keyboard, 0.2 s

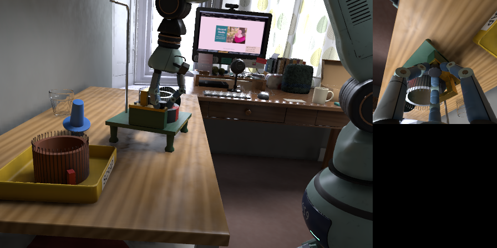R -53 178 759, -7 99 8, -100 -7 -3, 25, tips 0 -20 148, 18 10 148, -18 10 148. Base. Camera 320, 3 30 95, 100 -8 0

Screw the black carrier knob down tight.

> k1 e23 j2 x15 thumb 0 0 -3 index -5 -3 -5 middle 4 -2 -5
